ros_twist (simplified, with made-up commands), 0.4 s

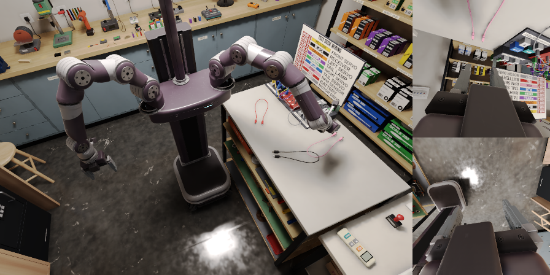R 239 -500 120, 0 0 -100, 0 -100 0, 94. L 455 582 155, -17 75 -64, -98 -21 2, 46. Base. Camera 917 -177 978, -61 17 -78, 36 93 -8

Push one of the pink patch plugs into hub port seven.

right_twist: {linear: {x: 0.000, y: 0.002, z: 0.001}, angular: {x: 0.00, y: 0.00, z: 0.00}}
right_gripper: {position: 0.094}
left_twist: {linear: {x: -0.033, y: 0.168, z: -0.162}, angular: {x: 0.11, y: 0.01, z: -0.07}}
left_gripper: {position: 0.046}
cmd_vel: {linear: {x: 0.000, y: 0.000}, angular: {z: 0.000}}
